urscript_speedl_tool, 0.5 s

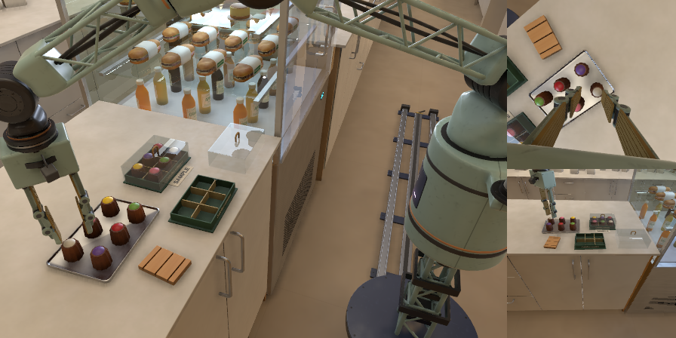R -410 657 636, 2 100 1, -88 2 -47, 54. Base. Camera 748, 0 61 79, 100 -1 0

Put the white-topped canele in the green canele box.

speedl(in_tool([0.001, 0.020, 0.002, 0.00, -0.01, 0.04]), a=5)
rq_move(177)
set_base([0.000, 0.000, 0.000])
